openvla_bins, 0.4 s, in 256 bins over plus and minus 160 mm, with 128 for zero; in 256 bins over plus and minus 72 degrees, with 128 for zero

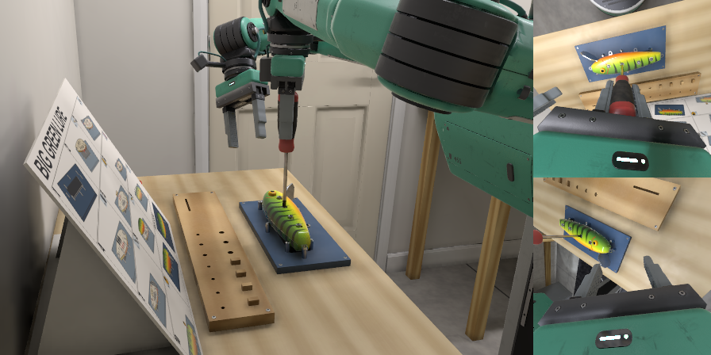R -40 -80 1026, 11 98 -16, -69 19 69, 70. L 33 -80 850, -3 94 34, -10 33 -94, 29. Base. Camera 387, 3 -94 -34

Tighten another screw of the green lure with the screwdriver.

128 128 128 128 128 128 163 128 122 125 128 128 128 43 128 128 128
